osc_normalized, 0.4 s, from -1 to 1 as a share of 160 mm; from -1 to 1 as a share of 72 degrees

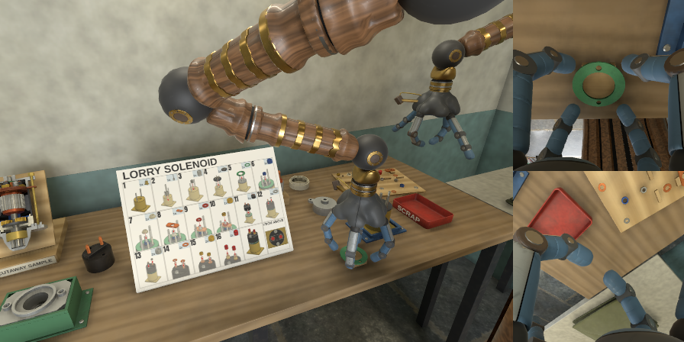R 504 -276 208, 0 0 -100, 2 -100 0, 26, tips 0 -23 163, 144 0 159, 0 22 163, -146 0 158. L 315 119 31, 0 0 -100, 71 -71 0, 83, tips 0 51 178, 51 0 179, 0 -51 179, -52 0 179. Base. Camera -191 553 569, 86 -28 -43, -32 -95 -3

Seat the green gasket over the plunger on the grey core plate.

[0.000, 0.000, 0.000, 0.000, 0.000, 0.000, 0.73, 0.000, 0.000, 0.000, 0.000, 0.000, 0.000, 0.000, 0.000, 0.000, 0.000, 0.000, 0.000, -0.001, 0.001, -0.047, 0.000, 0.000, 0.000, 0.16, 0.000, 0.000, 0.000, -0.009, 0.000, 0.000, 0.000, 0.012, 0.000, 0.000, 0.000, 0.000, 0.000, 0.000, 0.000]
